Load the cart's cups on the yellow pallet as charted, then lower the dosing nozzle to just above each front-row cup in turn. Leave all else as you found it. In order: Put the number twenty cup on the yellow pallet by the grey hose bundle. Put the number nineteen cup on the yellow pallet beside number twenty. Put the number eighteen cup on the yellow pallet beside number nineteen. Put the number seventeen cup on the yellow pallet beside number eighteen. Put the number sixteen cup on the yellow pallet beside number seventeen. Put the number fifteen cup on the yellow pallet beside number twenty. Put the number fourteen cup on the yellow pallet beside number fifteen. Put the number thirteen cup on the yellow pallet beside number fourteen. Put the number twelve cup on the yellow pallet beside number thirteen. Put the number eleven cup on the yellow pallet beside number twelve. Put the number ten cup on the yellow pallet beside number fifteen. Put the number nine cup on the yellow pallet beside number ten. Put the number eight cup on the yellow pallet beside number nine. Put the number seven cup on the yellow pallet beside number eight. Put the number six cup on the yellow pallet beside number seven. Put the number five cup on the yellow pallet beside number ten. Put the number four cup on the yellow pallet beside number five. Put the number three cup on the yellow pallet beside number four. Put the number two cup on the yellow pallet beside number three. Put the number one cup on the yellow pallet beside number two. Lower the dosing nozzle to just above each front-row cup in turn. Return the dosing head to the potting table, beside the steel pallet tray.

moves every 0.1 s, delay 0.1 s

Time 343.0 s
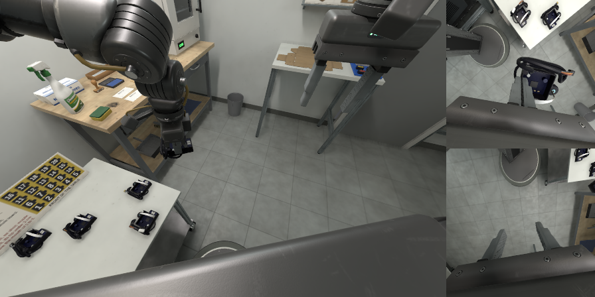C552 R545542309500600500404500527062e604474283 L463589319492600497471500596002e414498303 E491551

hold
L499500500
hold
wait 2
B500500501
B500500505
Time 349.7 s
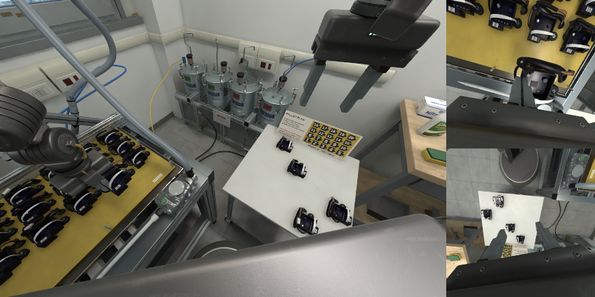C552 R545542309500600500404500528062e605474283 L403613301493600504553500585002e359518276 E491551

R501500500 L495537518e499528514
L507542530e511532529
L518544540e524532541
L528535547e533524545
L532523549
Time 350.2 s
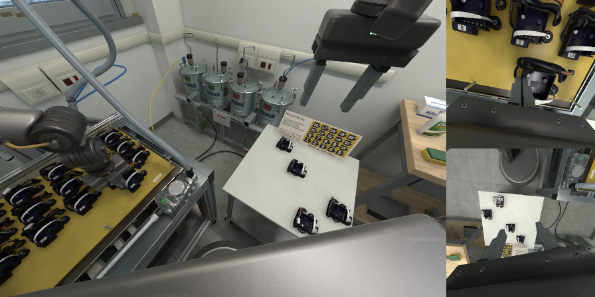C552 R545542309500600500404501527062e605474283 L405633314492600504557501582002e361533286 E491551

L529513540
L522510529
L512510516
L504512506
L500509501
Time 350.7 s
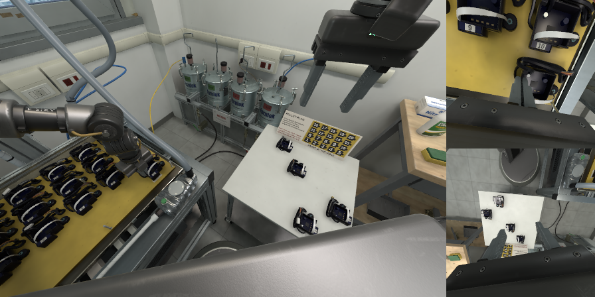C552 R545542309500600500404500527062e604474283 L415641329492600505557501582002e375539300 E490551

hold
hold
hold
hold
L500500500
hold
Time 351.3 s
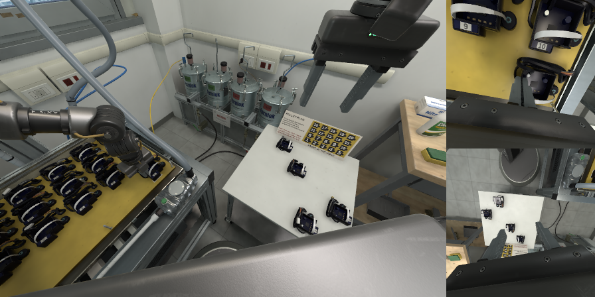C552 R545542309500600500404500527062e604474283 L415642329492600505556500583002e375541301 E491551

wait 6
L500500500500500500514
L500500500500500500512
hold
hold
L500498500
L500490499
